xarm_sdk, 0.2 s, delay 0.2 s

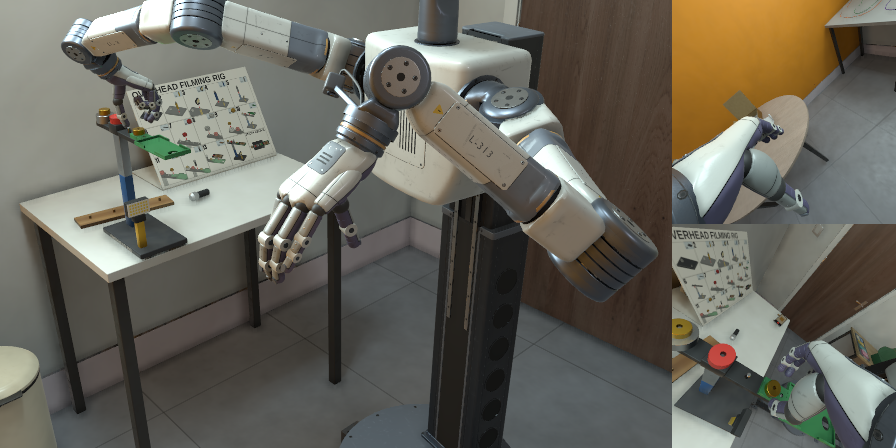R 430 -590 324, 0 0 -100, -99 -17 0, 41, tips 15 18 124, 24 75 125, 7 75 125, -10 40 66, -21 39 60. L 520 347 433, 0 0 -100, -100 0 0, 96, tips 15 12 123, 21 -106 124, 4 -106 125, -13 -107 122, -28 -104 102. Base. Camera 896 992 841, -48 -76 -45, -84 54 0
right.set_servo_cartesian([430.4, -589.9, 324.3, 179.8, -0.2, -80.3])
right.set_gripper_position(365)
right.move_thumb(14.9, 18.5, 124.4)
right.move_index(23.6, 74.8, 125.4)
right.move_middle(6.5, 74.6, 125.1)
right.move_ring(-10.0, 40.1, 66.4)
right.move_little(-21.5, 39.2, 59.6)
left.set_servo_cartesian([519.6, 347.2, 432.9, 180.0, 0.0, -90.0])
left.set_gripper_position(850)
left.move_thumb(15.1, 12.0, 123.1)
left.move_index(21.1, -105.7, 124.2)
left.move_middle(4.0, -106.2, 125.3)
left.move_ring(-12.5, -106.9, 121.5)
left.move_little(-28.1, -104.4, 102.2)
base.move(0.0, 0.0, 0.0)

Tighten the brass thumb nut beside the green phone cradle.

right.set_servo_cartesian([431.1, -589.9, 313.3, 180.3, 0.0, -80.3])
right.set_gripper_position(364)
right.move_thumb(15.1, 18.7, 123.9)
right.move_index(23.6, 75.0, 125.4)
right.move_middle(6.5, 74.0, 125.1)
right.move_ring(-10.0, 40.2, 66.4)
right.move_little(-21.2, 39.2, 59.7)
